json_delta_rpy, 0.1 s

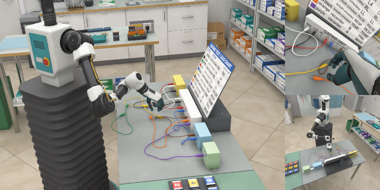R 286 -412 73, 4 2 -100, 59 -81 1, 22, tips 15 29 124, 24 65 125, 6 65 125, -10 40 66, -21 40 60. Base. Camera -1040 -1377 969, 70 56 -44, 60 -80 -6

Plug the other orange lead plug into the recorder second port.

{"arm": {"position": {"x": -5.4, "y": 1.9, "z": -3.3}, "rotation": {"roll": 0.5, "pitch": -0.5, "yaw": 3.8}}}
